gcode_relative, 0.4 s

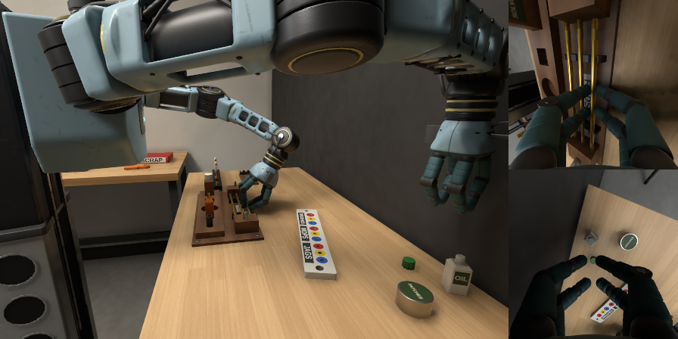R 565 -419 154, 0 0 -100, -100 -6 0, 10, tips 19 -16 129, 19 10 127, -19 12 128, -19 -11 128. L 388 15 27, -51 14 -85, 82 -22 -53, 4, tips 19 10 131, 19 -10 131, -19 -11 131, -19 10 131. Base. Camera 105 -625 309, 42 87 -25, 90 -43 -1

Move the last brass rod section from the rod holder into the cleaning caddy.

T1 G91 G1 X-3.5 Y-9.1 Z-32.3 A-0.1 B-0.1 C28.6 S63.8
T1 M100 (thumb) 0.0 -7.7 0.4
T1 M100 (index) 0.0 7.8 0.8
T1 M100 (middle) 0.0 8.2 0.8
T1 M100 (ring) 0.0 -8.7 0.8
T2 G91 G1 X5.5 Y42.9 Z34.0 A-0.3 B-4.0 C1.6 S6.2
T2 M100 (thumb) 0.0 1.1 0.2
T2 M100 (index) 0.0 -1.0 0.1
T2 M100 (middle) 0.0 -1.0 0.1
T2 M100 (ring) 0.0 2.0 0.2
